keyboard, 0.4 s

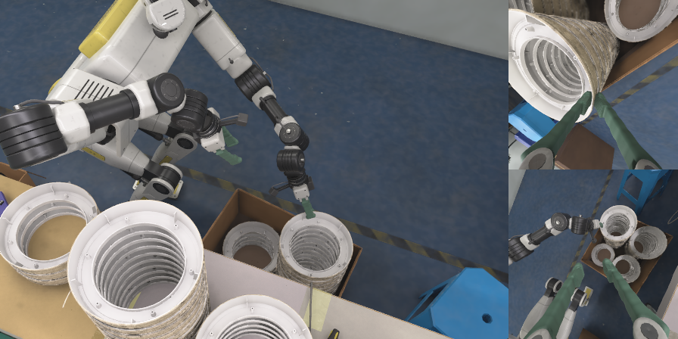R -35 1025 772, 37 90 22, 19 15 -97, 40. L 231 1463 829, 34 90 -27, -5 30 95, 6. Camera 1926, 2 82 57, 100 -2 0

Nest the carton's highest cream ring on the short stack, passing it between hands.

L> x5
